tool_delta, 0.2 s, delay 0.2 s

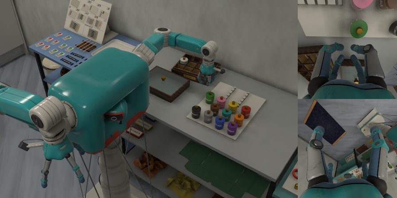R -271 803 646, 0 100 0, 60 0 80, 126, tips 0 -73 123, 72 0 123, 0 72 123, -72 0 123. L 282 1197 1541, 0 100 1, 15 1 -99, 27, tips 0 20 123, 21 0 123, 0 -21 123, -20 0 123. Base. Camera 2109, -2 65 76, 100 3 0

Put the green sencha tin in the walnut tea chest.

R500500500i500500500r500500500 L508547502499500500499i500500500m500501500r501500500 B500500500
